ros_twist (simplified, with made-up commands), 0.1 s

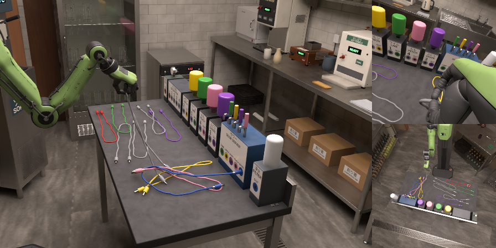R 550 -125 331, 4 24 -97, 97 -25 -2, 0, tips 18 37 107, 19 52 109, 7 44 65, -10 42 57. Base. Camera 194 -1440 845, 38 82 -42, 91 -41 4

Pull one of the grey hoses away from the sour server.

twist: {linear: {x: -0.040, y: 0.033, z: 0.111}, angular: {x: 0.05, y: -0.22, z: 0.07}}
gripper: {position: 0.000}
thumb: {thumb_x: 0.000, thumb_y: 0.000, thumb_z: 0.000}
index: {index_x: 0.000, index_y: 0.000, index_z: 0.000}
middle: {middle_x: 0.000, middle_y: 0.000, middle_z: 0.000}
ring: {ring_x: 0.000, ring_y: 0.000, ring_z: 0.000}
cmd_vel: {linear: {x: 0.000, y: 0.000}, angular: {z: 0.00}}
